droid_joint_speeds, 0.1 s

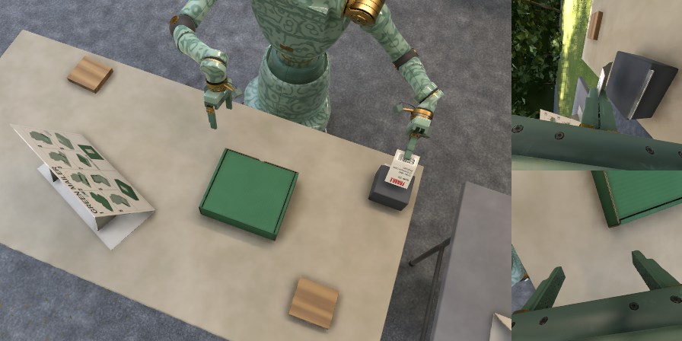R joints 83 16 -57 90 100 -121 9, 605 -44 882, 25 19 -95, 97 1 25, 100. L joints -6 35 51 117 81 -63 -89, 471 569 899, 93 9 -35, -34 -4 -94, 0. Torso joints 195. Base. Camera 1245 391 2140, -37 -17 -91, -45 89 1

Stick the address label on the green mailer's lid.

[0.00, -0.07, 0.04, -0.15, -0.07, 0.13, 0.18, 0.09, 0.18, -0.03, -0.36, 0.23, -0.49, -0.01, 0.44, 1.00, 0.000, 0.000, 0.000, 0.00]
